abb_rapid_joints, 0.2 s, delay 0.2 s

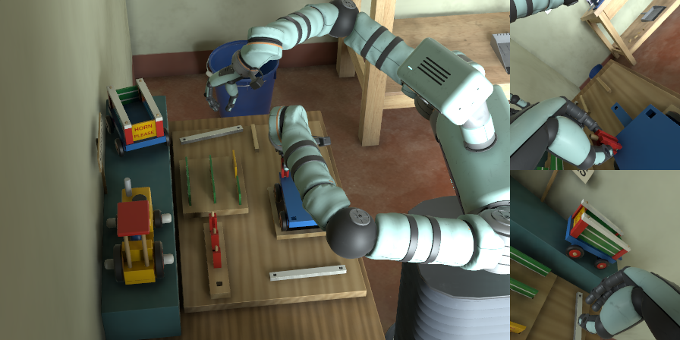R joints 119 74 -73 96 -138 105 -148, 648 -247 159, 0 0 -100, 96 -29 0, 14, tips 13 26 104, 18 53 105, 3 53 105. L joints 122 38 -73 89 128 -71 12, 518 -102 108, 0 3 -100, -9 100 3, 9, tips 14 -24 104, 14 -53 106, 6 -38 53. Torso joints 87. Base. Camera 678 1306 1339, -5 -75 -66, -100 7 0
T_ROB_R: MoveAbsJ [118.8,73.9,-72.6,95.7,-138.0,104.7,-147.5], vmax, fine, tool0;
T_ROB_R: g_MoveTo 14.3;
T_ROB_R: Set_thumb [12.9,26.1,103.9];
T_ROB_R: Set_index [17.7,53.1,105.0];
T_ROB_R: Set_middle [3.5,52.9,104.9];
T_ROB_L: MoveAbsJ [121.5,38.5,-72.8,88.9,128.3,-70.7,11.9], vmax, fine, tool0;
T_ROB_L: g_MoveTo 8.9;
T_ROB_L: Set_thumb [13.9,-24.0,104.2];
T_ROB_L: Set_index [14.3,-53.3,105.8];
T_ROB_L: Set_middle [5.7,-37.8,52.8];
Set_torso [87.4];
Set_base [0.0,0.0,0.0];

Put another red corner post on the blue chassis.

T_ROB_R: g_MoveTo 14.5;
T_ROB_R: Set_thumb [13.0,25.7,104.0];
T_ROB_R: Set_index [17.7,53.2,105.0];
T_ROB_R: Set_middle [3.5,53.1,105.0];
T_ROB_L: MoveAbsJ [121.7,38.5,-72.7,88.8,128.6,-70.9,12.0], vmax, fine, tool0;
T_ROB_L: g_MoveTo 14.7;
T_ROB_L: Set_thumb [12.8,-20.2,104.3];
T_ROB_L: Set_index [13.8,-59.0,105.3];
T_ROB_L: Set_middle [5.7,-36.4,61.0];
Set_base [-0.1,0.0,0.0];
